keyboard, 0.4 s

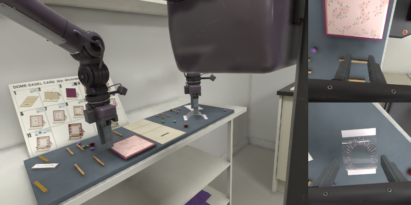R 175 260 864, 0 100 0, -6 0 -100, 78. L -168 242 524, 2 100 2, 66 0 -75, 30. Base. Camera 1221, -2 24 97, 100 8 0

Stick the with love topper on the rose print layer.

R> d3 r15 w59 q25 x27
